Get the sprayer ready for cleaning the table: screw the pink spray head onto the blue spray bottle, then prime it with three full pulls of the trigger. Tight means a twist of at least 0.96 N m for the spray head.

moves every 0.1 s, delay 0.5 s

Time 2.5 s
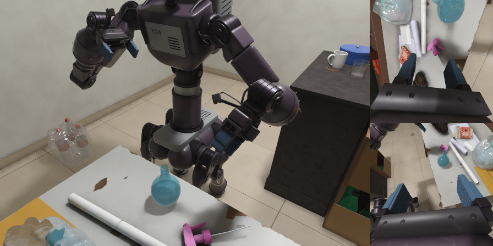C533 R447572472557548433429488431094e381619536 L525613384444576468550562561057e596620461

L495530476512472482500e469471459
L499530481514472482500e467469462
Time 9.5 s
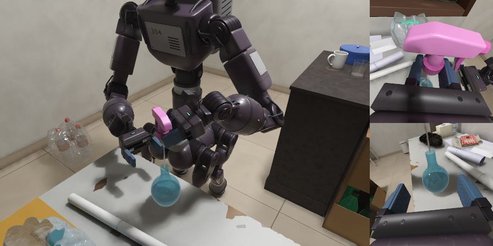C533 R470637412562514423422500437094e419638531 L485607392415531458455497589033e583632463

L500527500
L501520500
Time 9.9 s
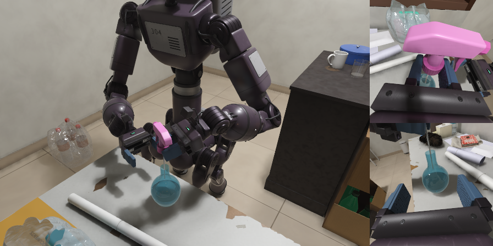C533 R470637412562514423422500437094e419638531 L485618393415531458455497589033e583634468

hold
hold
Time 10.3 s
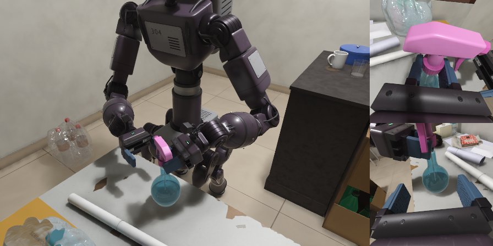C533 R470637412562514423422500437094e419638531 L485630393415531458455497589033e583636472

L500503500
L501505501
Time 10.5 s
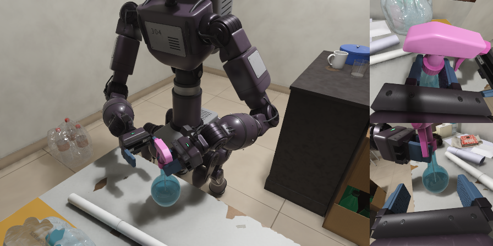C533 R470637412562514423422500437094e419638531 L485631393415531458455497589033e583636472

L501507501
L500508500
L500508500
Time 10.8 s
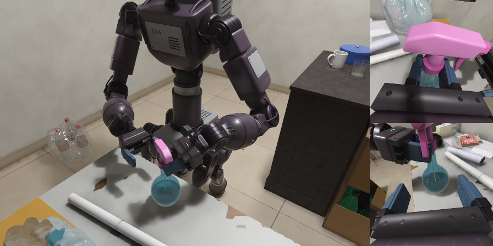C533 R470637412562514423422500437094e419638531 L484631393415531458455497589033e583636472

L500507500
L500505500
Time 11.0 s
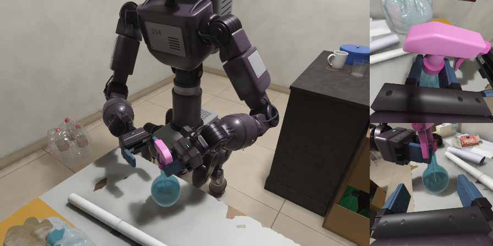C533 R470637412562514423422500437094e419638531 L485633393415531458455497589033e583636473

L500504500
hold
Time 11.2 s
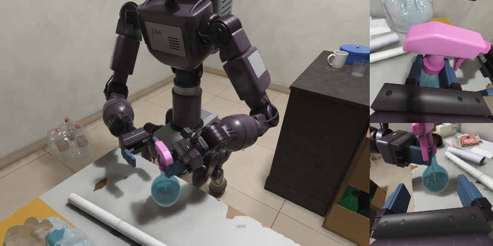C533 R470637412562514423422500437094e419638531 L485634393415531458455497589033e583636473

hold
hold
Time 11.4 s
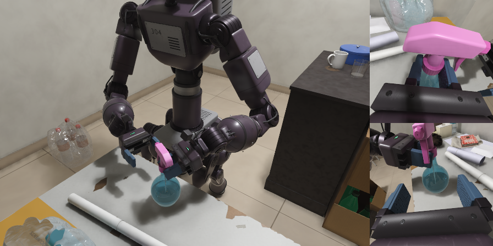C533 R470637412562514423422500437094e419638531 L485636393415531458455497589033e583637474

hold
L499503500501499499507
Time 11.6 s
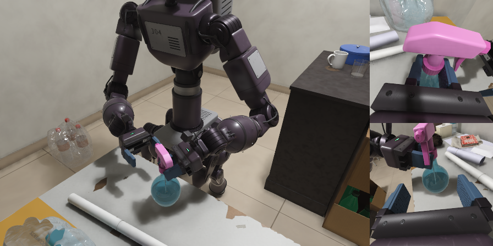C533 R470637413562514423422500437094e419638531 L485636393415530458455497589033e583637474

hold
L500502500500500499510
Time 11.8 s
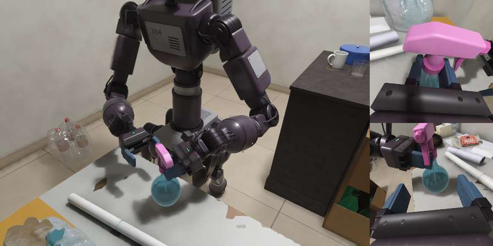C533 R470637413562514423422500437094e419638531 L485636393414530458455497589033e583637474

L501502500500501499507
L505497502500500500500
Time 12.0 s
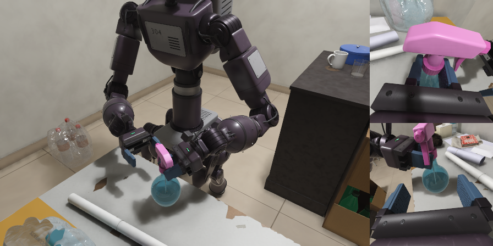C533 R470637413562514423422500437094e419638531 L485636393414530458455497589033e583637474

L510495506
R500500500 L515494508501500500500
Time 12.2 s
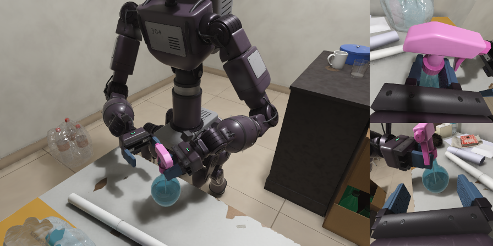C533 R470637413562514423422500437094e419638531 L485636393415530457454497589033e583637474

R500501499 L518492509502500500500
R503503496499500499500e500498496 L518490509507498498500
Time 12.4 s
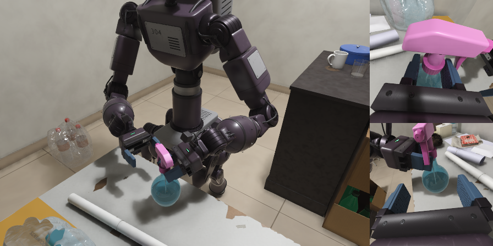C533 R470638412562514423422500437094e419638531 L485637393415531457454498589043e583637474

R508506491498500499500e499494490 L514486508515495496500
R507507490e492490487 L509488504515494496500
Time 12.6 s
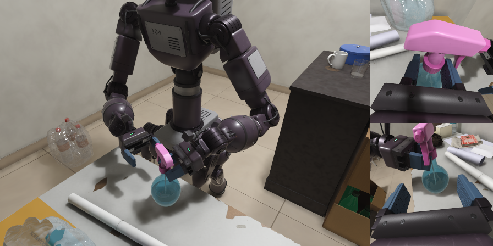C533 R470637412562514423422500437094e419638531 L487636394415531457454497589043e585636476

R503504495e482487489 L504494501508497498500
Re475485491 L501499500502500499503
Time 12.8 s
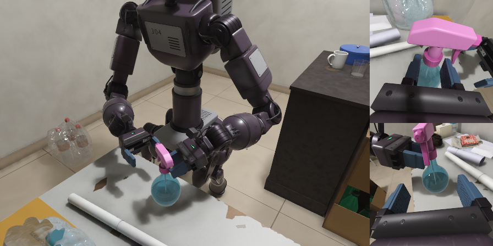C533 R470637412562514423422500437094e419638531 L491634396415532458454496589040e589635478

R500501501500500499500e475483490 L500500500500500500500
Re477483490
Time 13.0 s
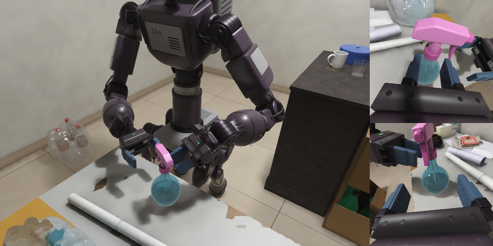C533 R472639411563512423422500437094e419637529 L494631398418539459451488586040e590634478

R499501500500500500500e480483490
R499500500e484484491
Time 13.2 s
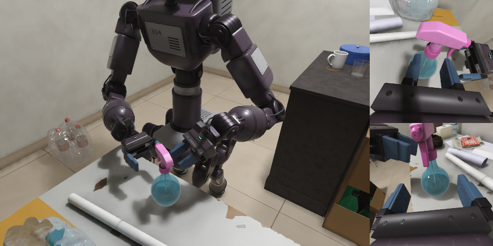C533 R472639409562512423422500437094e418635527 L495630398420543459448484584040e590634477

Re488487492
Re491490494
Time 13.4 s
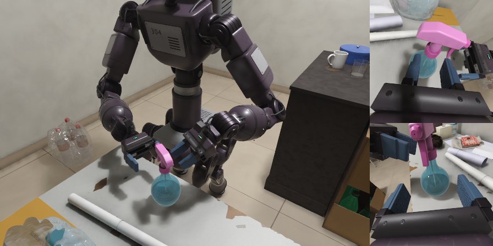C533 R473639409562512423422500437094e413632525 L496630398420543459448483584040e591633477

Re494493495 L500500500501500500500
R506505492499500499500 L502493501511495497503
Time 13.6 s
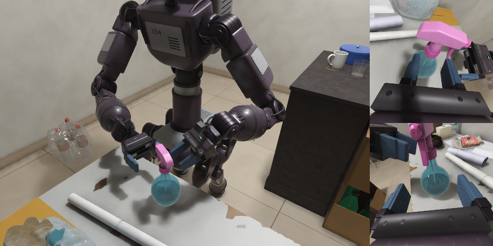C533 R473640409562511423422500437094e408628523 L496630398420543459448483584043e590634477

R514511483497500498500e548525502 L504486502524490493500
R513511486e539516499 L505488501520491494500
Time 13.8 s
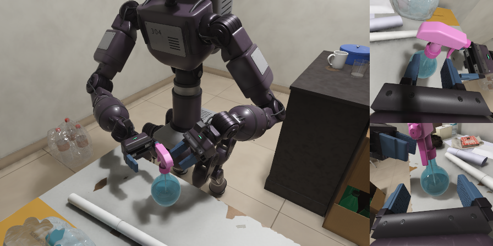C533 R472639409562512423422500437094e403624520 L496630398420543459448483584043e590634477

R505504494499500499500e510500496 L502495500508495497500
Re493494495 L500499501502499499500
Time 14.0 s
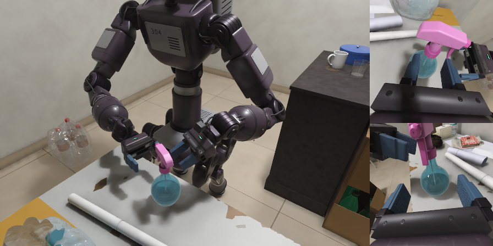C533 R472639409562512423422500437094e402622519 L496630398420543459448483584043e590634477

R499501500e491493495
Re492493495
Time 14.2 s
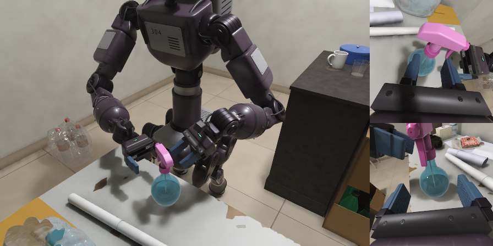C533 R474641407563510423422500437094e405624519 L496628399423550461444475579043e590633476

Re493493495
hold
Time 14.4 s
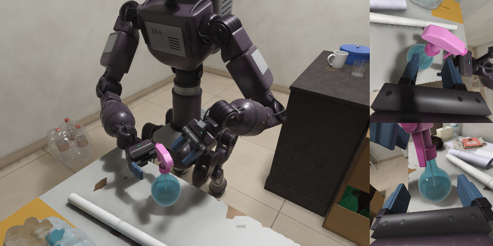C533 R476643404563508423422500437094e415628519 L497626399427558463438468572046e589632471

Re495494496
hold
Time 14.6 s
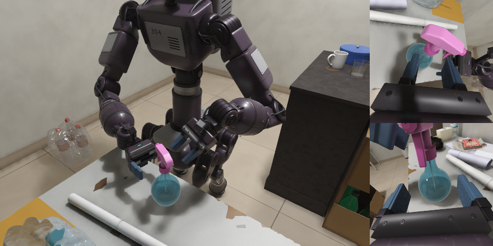C533 R476643404563508423422500437094e413627518 L497625399428559463438468571046e588632471

Re495494496
hold
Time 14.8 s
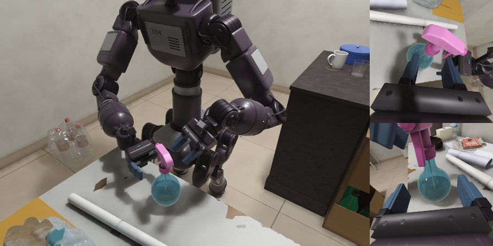C533 R476643404563508422422500437094e411625517 L497625399428559463438468571046e589632470

R503502495499500500500e504497495 L501497500506496498503
R510507488498500499500 L502488501518489494500
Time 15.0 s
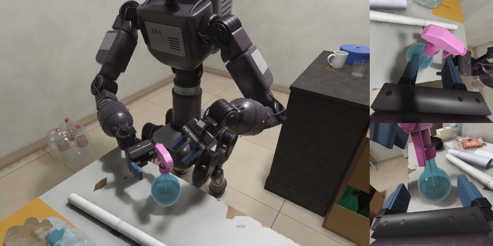C533 R476643404563508423422500437094e410624516 L497626399428559463438468571046e589632470

R512508486 L502485501521486492500
R507506493e513499494 L502492500512492495500
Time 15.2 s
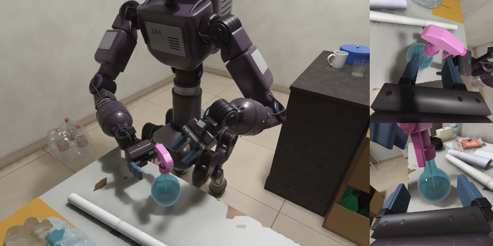C533 R476643404563508422422500437094e409623516 L497625399428558463438468571046e589632470

Re499495495
R499500500e495494496
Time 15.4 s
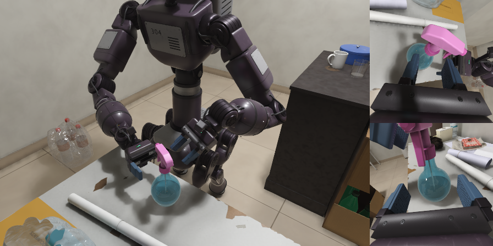C533 R476643404563508422422500437094e409622515 L497626399428559464437467570046e589632470

Re496495496 L500500499500500500500
Re496494496
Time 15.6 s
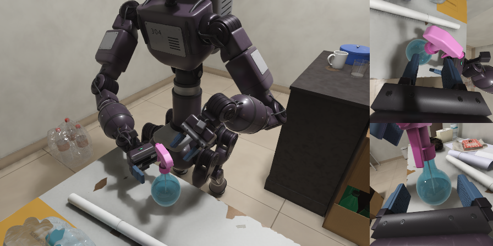C533 R479646400563506422422500437094e415623512 L498622399437570468427460555049e586630463

Re495494496
Re496494496
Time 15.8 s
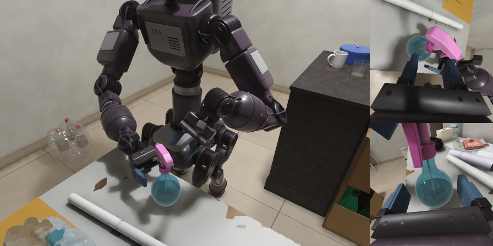C533 R480646400563506422422500437094e415622511 L498621400438572469426459553049e586629462

Re496494496
Re496493495
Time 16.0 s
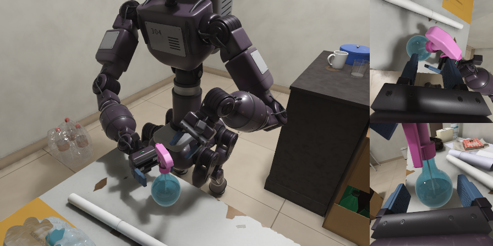C533 R480646400563506422422500437094e415621511 L498621399438572469426459553049e586629462

Re496493496
R500501499 L499499500502498499503
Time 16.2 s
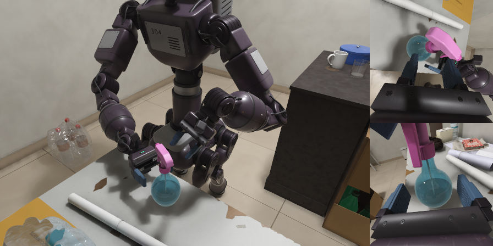C533 R479646400563506422422500437094e414619510 L498621399438572469426459553049e586629462

R504502494 L498492500511490495500
R509504489500500499500 L497485499521481490500
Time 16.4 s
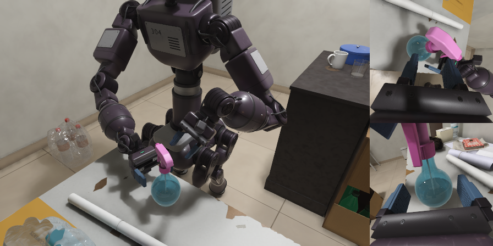C533 R480646400563506422422500437094e413619509 L498621399438572469426459553049e586629462

R512504486 L494483496525476487500e475479453
R511503487 L491486495524475486500e483463447
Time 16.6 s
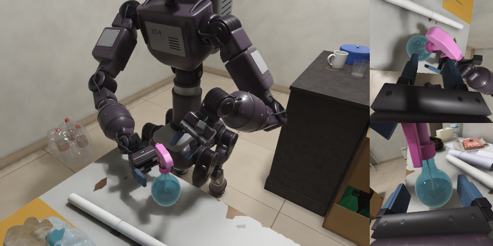C533 R480646400563506422422500437094e412617508 L498621399438572469426459553049e586629462

R509501489e516490488 L488490493522473485500e491448446
R507501491500500501493e513490490 L487495492520472483500e489444450
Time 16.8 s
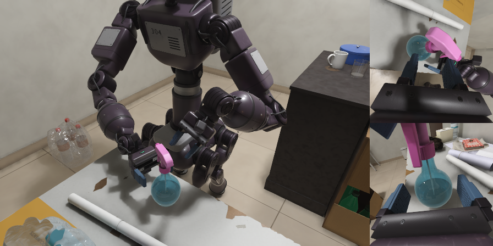C533 R480646399563506422422500437094e413616507 L497620399442576470421458545050e584628458

R504500494e508493493 L486499492517472483500e482450458
R501501498500500500478e503497497 L487503492514473484500e478459467
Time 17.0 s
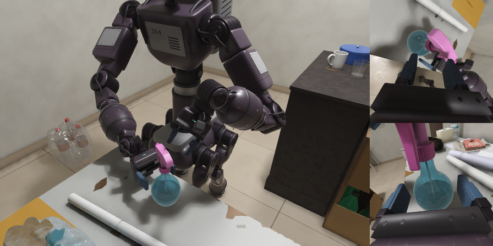C533 R482647396563505422422501437094e416615505 L497617399451584475414458529052e581626454

Re500499499 L490503494509479487500e481470477
R500500500500500500490 L494502496505487492500e487480486
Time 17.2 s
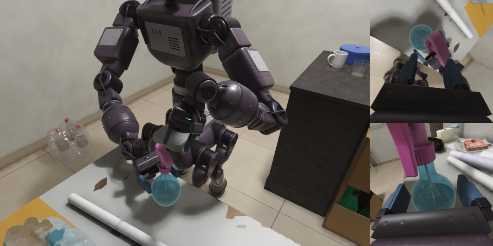C533 R485648394563505422422501437094e420614503 L494614398465592482406465505052e577619442

R501500501500500500490 L497501499503494496500e494490494
R500500500500500500490 L499500499501498499500
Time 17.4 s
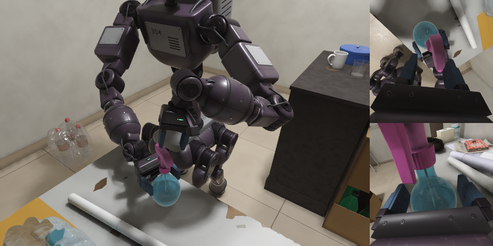C533 R486648392563506422422500437094e424611500 L490614396485599492405483475052e572602427

R500500500500500500490
R500500500500500500490 L500500500
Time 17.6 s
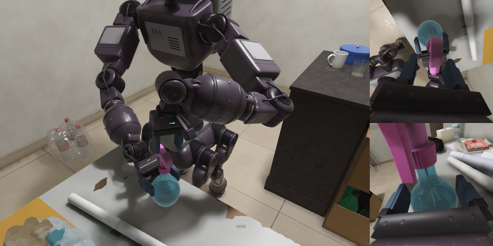C533 R486648391563505423422500437085e424611499 L488614394497600498409496458052e568595422

R500500500500500500490
R500500500500500500490
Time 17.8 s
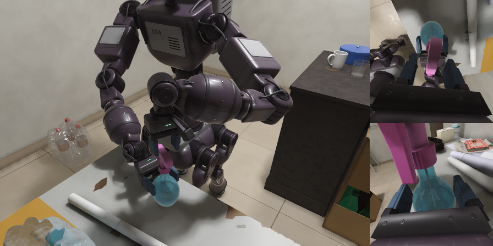C533 R486648391563505423422500437080e424611499 L487615394500600499411500454052e567593421

R500500500500500500490
hold
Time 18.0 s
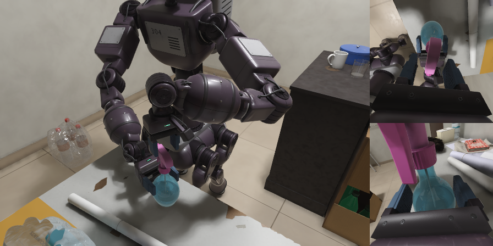C533 R486648392563505423422500437080e424611499 L487615394500600500412500453052e566592420

hold
hold
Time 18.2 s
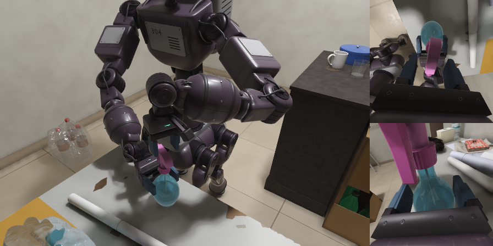C533 R486648392563505423422500437077e424611499 L487615394500600500412500453052e566592420

hold
hold
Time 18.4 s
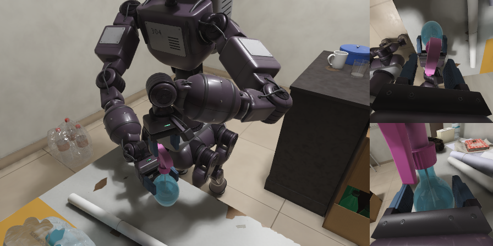C533 R486648392563505423422500437076e424611499 L487615394500600500412500453052e566592420

hold
hold
